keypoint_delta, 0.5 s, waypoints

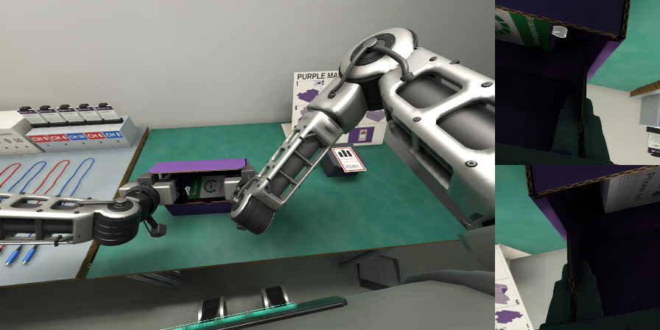R -3 393 302, -6 54 84, -100 1 -7, 2. L -232 397 286, -5 55 84, -100 0 -6, 2. Base. Head -9 50. Camera 521, 0 76 64, 100 0 0

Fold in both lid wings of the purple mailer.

R501501500506504498497504498 L501499501476502497524502500
